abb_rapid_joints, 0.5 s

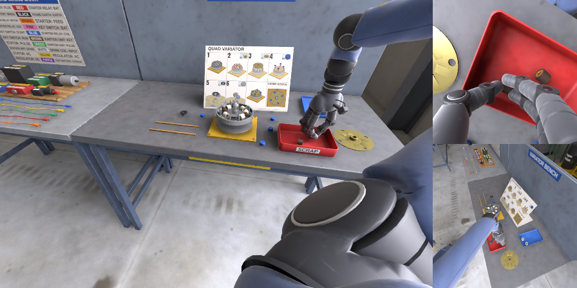R joints 35 129 -52 121 -65 21 40, 305 -772 36, 1 0 -100, 52 85 0, 3, tips 0 -15 176, 15 4 176, -15 17 178. Torso joints 536. Base. Head -43 39. Camera 114 -67 483, 57 -53 -63, -68 -73 0
MoveAbsJ [34.8,128.8,-51.5,121.3,-64.7,20.7,40.3], vmax, fine, tool0;
g_MoveTo 2.7;
Set_thumb [0.0,-14.6,176.3];
Set_index [15.2,3.9,175.8];
Set_middle [-15.2,17.2,178.2];
Set_torso [536.1];
Set_base [0.0,0.0,0.0];
Set_head [-42.9,38.8];

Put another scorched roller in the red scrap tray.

g_MoveTo 7.9;
Set_thumb [0.0,-16.8,176.4];
Set_index [15.2,5.9,175.9];
Set_middle [-15.2,20.5,178.4];
